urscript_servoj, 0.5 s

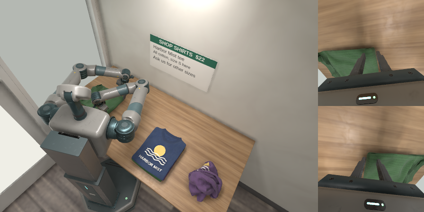R joints 82 1 -97 128 -113 93 149, 379 92 56, 21 8 -97, 36 92 15, 43. L joints 88 9 -98 85 -89 95 -125, 588 9 57, -9 21 -97, -37 -91 -16, 43. Torso joints 717. Base. Camera -435 -523 1319, 62 11 -78, 23 -97 4
servoj([1.4383, 0.0226, -1.6921, 2.2268, -1.9756, 1.6225, 2.5994]) # right
rq_move(169) # right
servoj([1.5335, 0.1485, -1.7092, 1.4798, -1.5552, 1.6503, -2.1794]) # left
rq_move(169) # left
set_torso([0.717])
set_base([0.000, 0.000, 0.0000])

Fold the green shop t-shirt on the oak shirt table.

servoj([1.4118, 0.0214, -1.7215, 2.2165, -2.0146, 1.6130, 2.5975]) # right
servoj([1.5118, 0.1477, -1.7223, 1.4753, -1.5747, 1.6323, -2.1801]) # left
set_base([0.000, 0.000, 0.0004])
